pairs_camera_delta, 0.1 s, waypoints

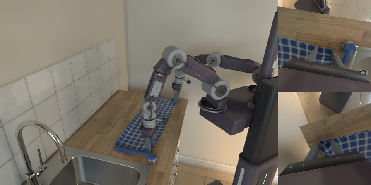R 291 55 1586, -5 89 44, -37 40 -84, 50. L 61 295 1081, 6 91 41, -39 40 -83, 52. Camera 744, -1 -90 -43

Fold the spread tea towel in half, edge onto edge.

R: position x=-1 y=-45 z=-17 rotation rx=+0.9 ry=+0.1 rz=-0.3 grip=-1 | L: position x=-3 y=-43 z=-22 rotation rx=-0.4 ry=-0.1 rz=-0.1 grip=+1
